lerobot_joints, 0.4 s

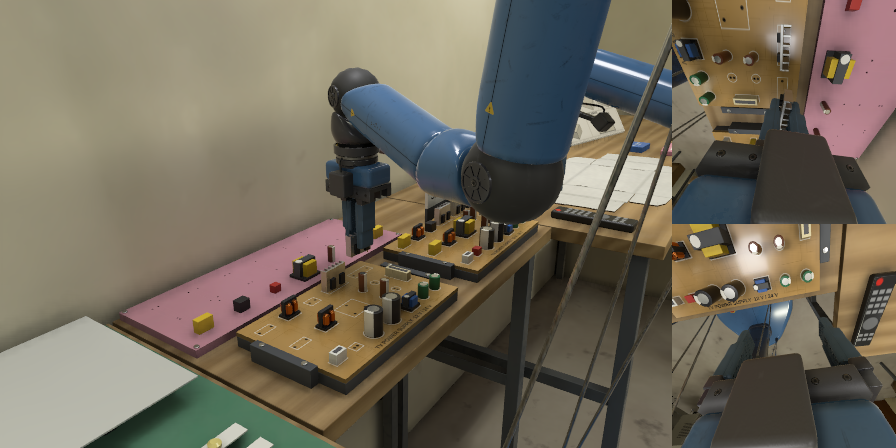R joints 13 -32 137 0 -105 -13, 230 -250 94, 0 0 -100, 0 -100 0, 94. L joints -24 3 104 0 -107 106, 416 63 67, 0 0 -100, 99 -14 0, 15. Torso joints 744. Camera -67 723 382, 59 -74 -34, -79 -61 -4
{"right_j1.pos": 13.0, "right_j2.pos": -32.2, "right_j3.pos": 137.4, "right_j4.pos": 0.0, "right_j5.pos": -105.2, "right_j6.pos": -13.0, "right_grip.pos": 100, "left_j1.pos": -24.3, "left_j2.pos": 2.8, "left_j3.pos": 103.6, "left_j4.pos": 0.3, "left_j5.pos": -106.6, "left_j6.pos": 106.2, "left_grip.pos": 15, "t1.pos": 744.2}

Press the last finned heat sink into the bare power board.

{"right_j1.pos": 12.9, "right_j2.pos": -32.2, "right_j3.pos": 137.4, "right_j4.pos": 0.0, "right_j5.pos": -105.1, "right_j6.pos": -12.9, "right_grip.pos": 100, "left_j1.pos": -24.0, "left_j2.pos": 1.3, "left_j3.pos": 101.1, "left_j4.pos": 0.0, "left_j5.pos": -102.4, "left_j6.pos": 114.0, "left_grip.pos": 5, "t1.pos": 744.2}
